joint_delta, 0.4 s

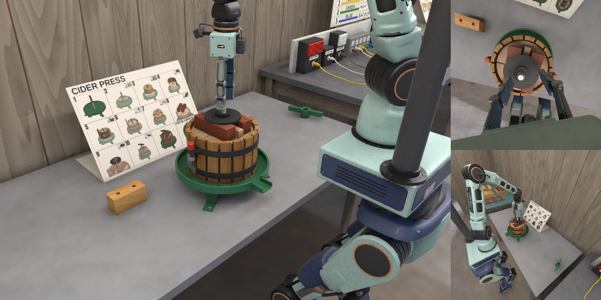R joints -56 16 -38 114 12 54 -19, 413 162 272, 0 0 -100, 52 -86 0, 68. Torso joints 356. Base. Camera -310 859 671, 63 -61 -49, -69 -72 1

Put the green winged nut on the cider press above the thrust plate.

R604469464497482530397500 B500500500
